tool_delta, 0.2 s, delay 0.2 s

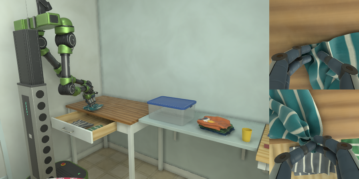R -469 548 1945, 18 95 27, 79 3 -61, 0, tips 0 -5 141, 12 7 144, -12 7 144. L -496 604 2198, 6 100 3, 67 -2 -74, 13, tips 0 16 144, 12 -16 146, -12 -13 145. Base. Camera 1400, 0 20 98, 100 2 0

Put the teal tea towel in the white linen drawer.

R500500500t500515492i500486493m500486493 L500492501500500500531t500518502i500490500m500476503 B500500500
